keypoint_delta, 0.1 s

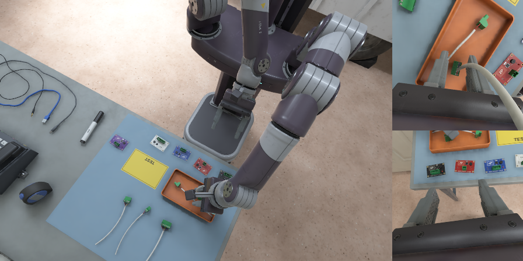R 147 639 276, -27 73 -63, -92 -1 38, 69. L 64 727 73, -36 93 5, 15 0 99, 33. Camera 768, 7 92 39, 100 -8 0

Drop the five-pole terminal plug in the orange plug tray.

R500500500 L510495498
